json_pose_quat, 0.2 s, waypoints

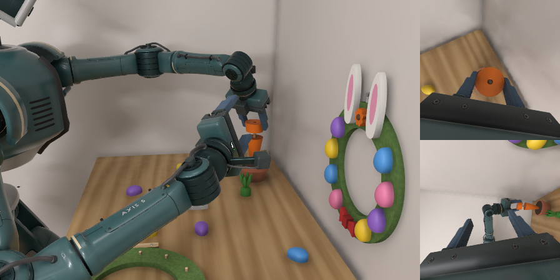R 533 -168 1089, 47 85 22, 35 5 -94, 78. L 649 171 972, 33 38 -86, 75 -66 0, 55. Base. Camera 384 -919 1317, 11 94 -33, 99 -12 0
{"right": {"position": [0.533, -0.168, 1.089], "rotation": [0.720, -0.622, 0.068, -0.301], "gripper": 0.078}, "left": {"position": [0.649, 0.171, 0.972], "rotation": [0.107, -0.880, -0.396, -0.239], "gripper": 0.055}, "base": [0.000, 0.000, 0.000]}

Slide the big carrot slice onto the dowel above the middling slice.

{"left": {"position": [0.649, 0.171, 0.958], "rotation": [0.107, -0.880, -0.396, -0.238], "gripper": 0.050}}
